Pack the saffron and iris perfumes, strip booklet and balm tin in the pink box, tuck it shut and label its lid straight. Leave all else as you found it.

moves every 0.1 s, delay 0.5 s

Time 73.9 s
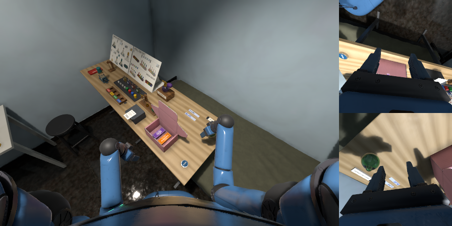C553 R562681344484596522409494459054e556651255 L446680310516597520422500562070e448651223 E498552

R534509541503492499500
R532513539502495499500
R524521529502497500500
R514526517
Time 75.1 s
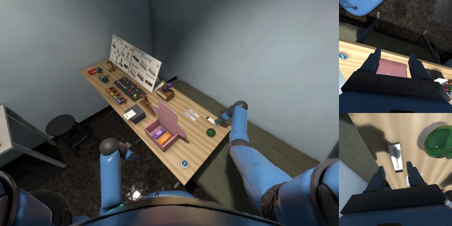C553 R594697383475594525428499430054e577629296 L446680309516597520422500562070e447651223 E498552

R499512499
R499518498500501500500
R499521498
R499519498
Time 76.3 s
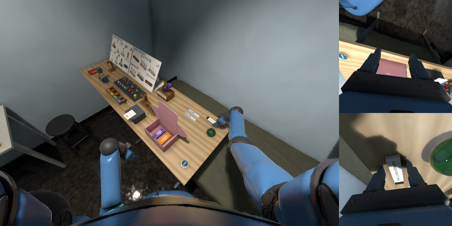C553 R594710382476594525428500431054e578627298 L446680310516597520422500562070e447651223 E498552

hold
hold
R499500499
R499495499
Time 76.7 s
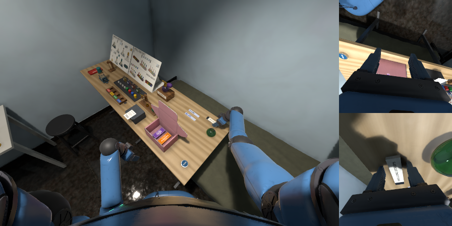C553 R594710382476594525428500431051e578627299 L446680310516597520422500562070e448651223 E498552

R499488500
R500478500
R500470500
R500472499
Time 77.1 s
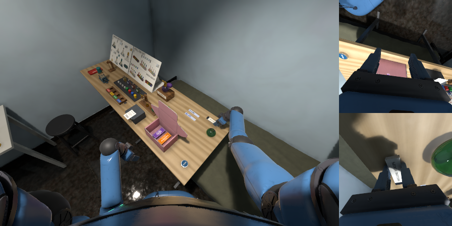C553 R594710382476594525428500431029e578627299 L446680310516597520422500562070e447651223 E498552

R500478500
R500489500
R500497500
hold
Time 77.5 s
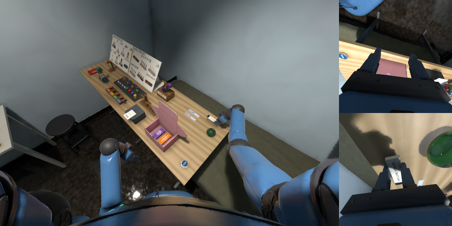C553 R593703382476594525428500431029e577629296 L446680309516597520422500562070e447651223 E498552

hold
R499491497
R496481492
R488477479
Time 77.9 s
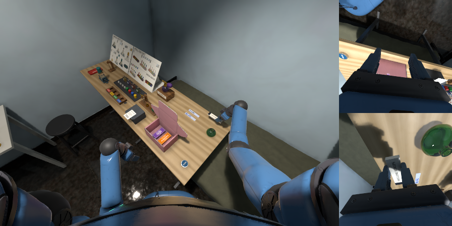C553 R594695382476594525428500431029e576631294 L446680310516597520422500562070e448651223 E498552

R480477465
R476480457
R474484455
R473488454
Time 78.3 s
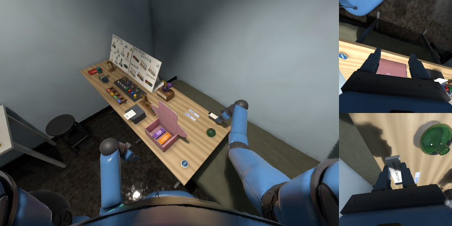C553 R593692381476594525428500431029e576632293 L446680309516597520422500562070e447651223 E498552

R473491454
R473494454
R473497454
R473497453
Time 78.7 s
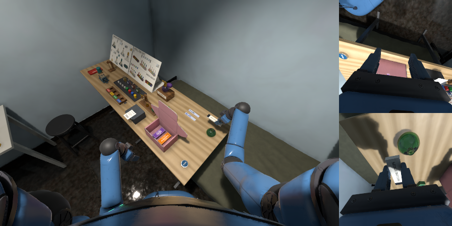C553 R585683365477594525428501431029e569642280 L446680310516597520422500562070e448651223 E498552

R472496453
R470495455
R466495458
R461495463
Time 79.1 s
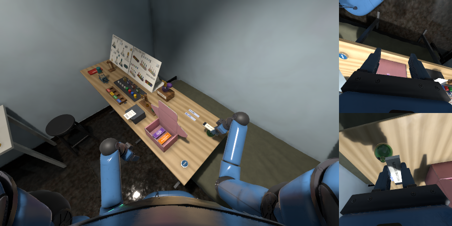C553 R573679345477594525428501431029e561649262 L446680309516597520422500562070e447651223 E498552

R457496469
R453497479
R449497489500499501500
R448498502
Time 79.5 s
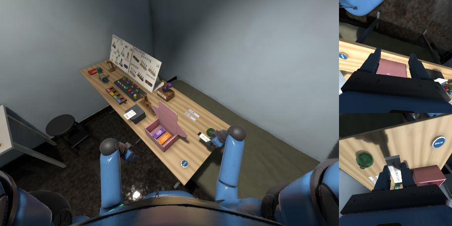C553 R560677325477594525428501431029e553652242 L446680310516597520422500562070e447651223 E498552

R448499513
R449500521
R451501526
R453502529
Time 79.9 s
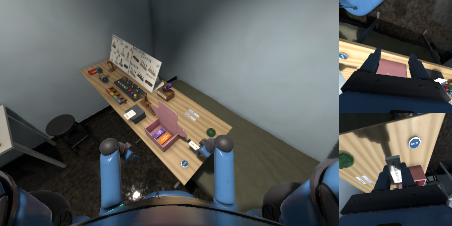C553 R540675313477594525428501431029e552651226 L446680310516597520422500562070e448651224 E498552

R454503531
R456505533
R458507535
R460512535
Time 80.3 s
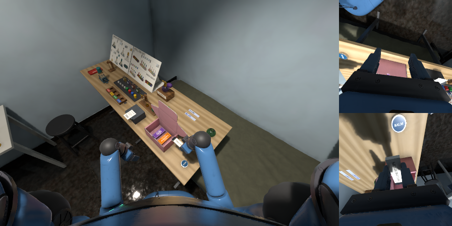C553 R518674319477594525428500431029e555652234 L446680310516597520422500562070e447651223 E498552

R464518533
R477531521
R490541508
R498540502
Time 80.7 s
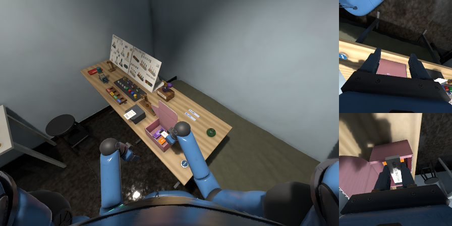C553 R498677333477594524428500430029e548651251 L446680310516597520422500562070e448651223 E498552

R501532500
R501523500
R500516500
R499510500
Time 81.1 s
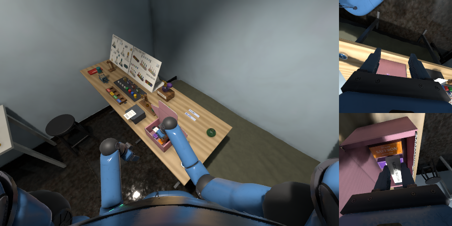C553 R486688344477594524428500430029e540648263 L446681309516597520422500562070e448651223 E498552

R499507500500500500510
R500503500500500500509
hold
hold
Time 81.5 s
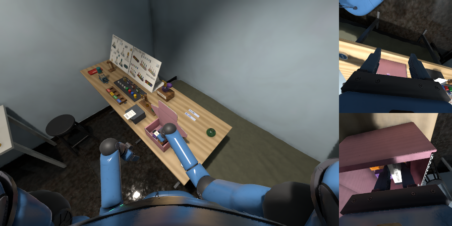C553 R486700345476594525428500430029e540649262 L446680310516597520422500562070e447651223 E498552

hold
hold
hold
hold
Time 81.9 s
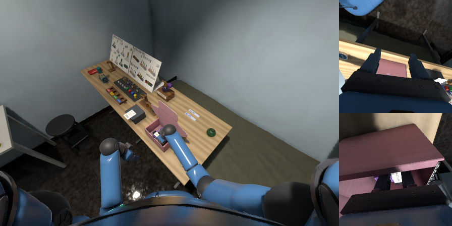C553 R486703345476594525428500430034e541649262 L446680310516597520422500562070e448651223 E498552

R500494500
R500487500
R500476500
R501466499
R503458497499501500500
R508455493499504500500
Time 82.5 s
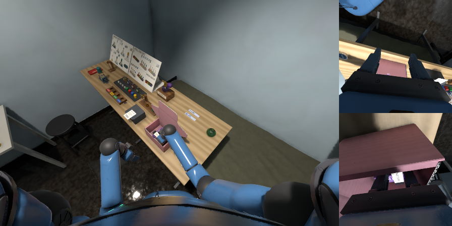C553 R486703345476594525428500430038e541649262 L446680310516597520422500562070e448651223 E498552

R520464482498509499500
R532476472497514499500
R539486467497516499500
R543493466497516499500
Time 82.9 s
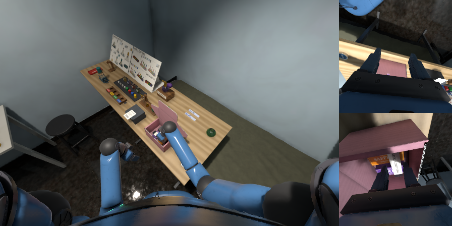C553 R486693345476594525428500430038e540649262 L446680310516597520422500562070e448651223 E498552

R545498469497515499500
R547502474497514498500
R550506484498514498500
R552508493498514499500
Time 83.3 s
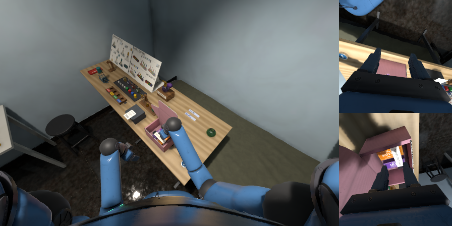C553 R495677337480595525420499440038e544650257 L446681309516597520422500562070e448651223 E498552

R553509503498514499500
R552508512499513498500
R551507519500513498500
R550506522500513499500
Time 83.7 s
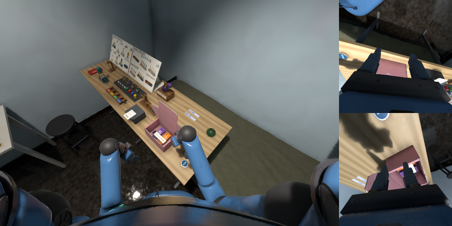C553 R514675324487596526408498460038e552652243 L446680310516597520422500562070e447651224 E498552

R548506523500510499500
R545505523500507499500
R536504519500505499500
R524502513
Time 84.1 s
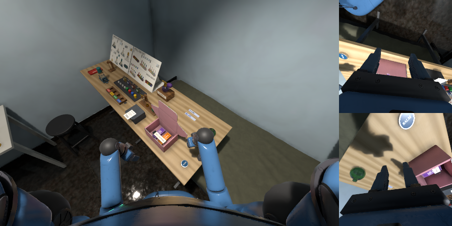C553 R537678325493596526402498480038e554652237 L446680310516597520422500562070e447651223 E498552

R512501507
hold
R501500500
hold
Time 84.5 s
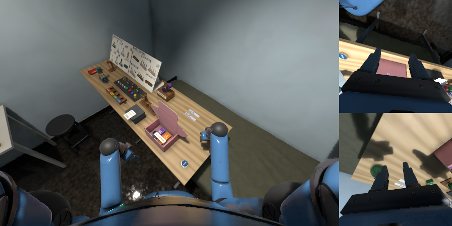C553 R558680334498597526400499495038e554652244 L446680310516597520422500562070e448651223 E498552

hold
B500503498
B499508494
B498513489
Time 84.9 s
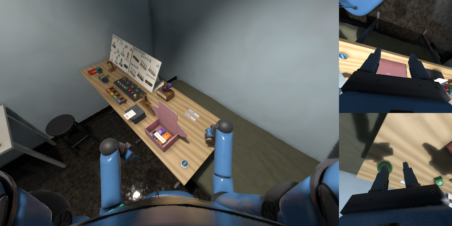C553 R565681338499597526400499497038e554652248 L446680309516597520422500562070e447651223 E498552

B498518485
B498523480
B497528476
B497532473
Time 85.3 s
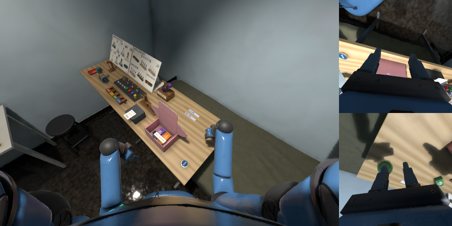C553 R565681338499597526400500497038e554652248 L446680310516597520422500562070e447651223 E498552

B497536469
B496540465
B496544462
B496547459
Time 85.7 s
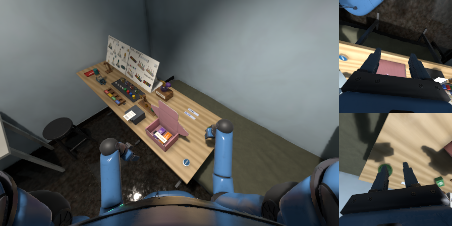C553 R565681338499597526400500497038e554652248 L446680310516597520422500562070e447651223 E498552

B496550457
B496552455
B496554453
B496555452
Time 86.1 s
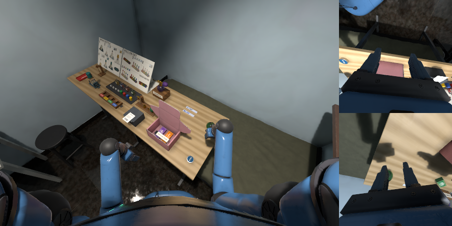C553 R565681338499597526400500497038e554652248 L446680309516597520422500562070e447651223 E498552

B495556452
B495557451
B496557451
B496557451
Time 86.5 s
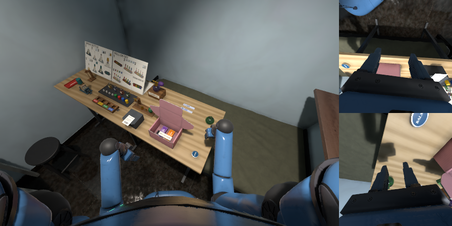C553 R565681338499596526400500497038e554652249 L446680310516597520422500562070e447651224 E498552

B495556452
B495554453
B496552455
B496550457
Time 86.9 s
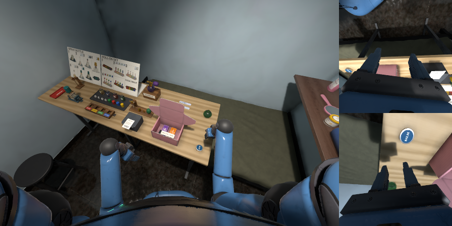C553 R565681338499597526400500497038e554652248 L446680310516597520422500562070e447651223 E498552

B496547459
B496544462
B497540465
B497536468
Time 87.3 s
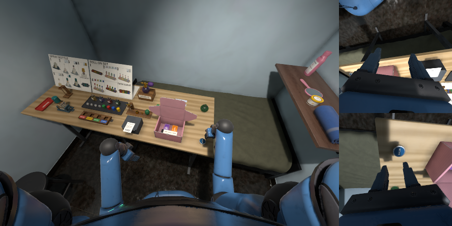C553 R565681338499597526400500497038e555652248 L446680310516597520422500562070e448651223 E498552

B497532472
B497528476
B497523480
B498518485
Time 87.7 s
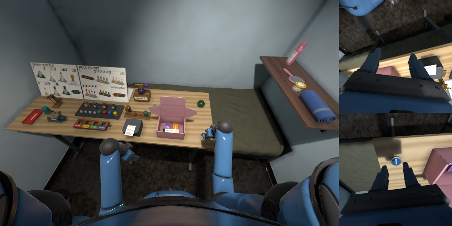C553 R565681338499596526400500497038e555652248 L446680310516597520422500562070e448651223 E498552

B498513489
B499508493
hold
hold
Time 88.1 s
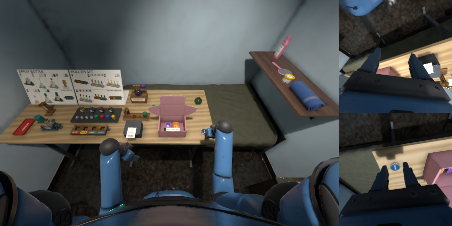C553 R565681338499597526400500497038e555652248 L446680310516597520422500562070e448651223 E498552

R501500502500500500534
R502500510
R502500521
R503502535499500500500
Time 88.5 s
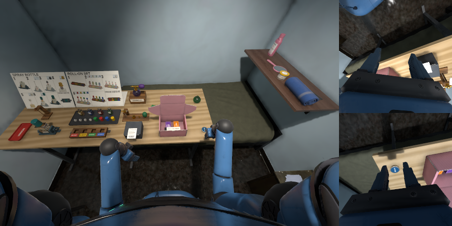C553 R565681338499597526400500497038e555652248 L447681310516597520422500562070e448651223 E498552

R506505547498500500500
R507510551497499500500
R507517547497499500500
R505526532498500500500
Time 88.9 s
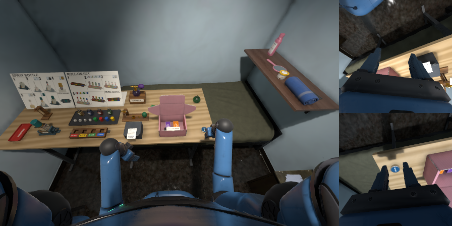C553 R565681340499596526400500497040e554652250 L446680310516597520422500562070e447651223 E498552

R502531516499500500500
R500525505
R500515500
R500507499
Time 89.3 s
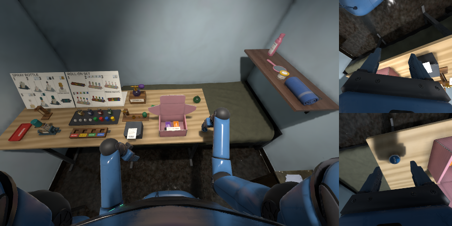C553 R568684359499597523400500497072e557648269 L446680310516597520422500562070e448651223 E498552

R500503499
hold
hold
R499506499
